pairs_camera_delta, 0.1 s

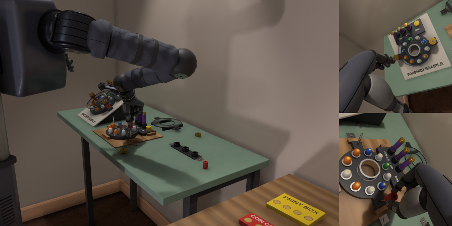R -168 39 1381, -1 96 28, 28 -27 92, 5, tips 15 32 124, 16 59 125, 7 45 63, -10 42 56, -22 41 51. L -521 -203 1533, -1 96 29, -66 22 -72, 96, tips 15 12 123, 21 -106 124, 4 -106 125, -13 -107 122, -28 -104 102. Base. Camera 526, 1 -96 -29

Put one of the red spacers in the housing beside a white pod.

R: position x=+0 y=+14 z=+4 grip=-5 thumb thumb_x=+1 thumb_y=+14 thumb_z=-4 index index_x=+2 index_y=-14 index_z=-5 middle middle_x=+0 middle_y=+0 middle_z=+0 ring ring_x=+0 ring_y=+0 ring_z=+0 little little_x=+0 little_y=+0 little_z=+0 | L: position x=+0 y=+0 z=+0 | base forward=+0 left=+0 turn_left=+0.0
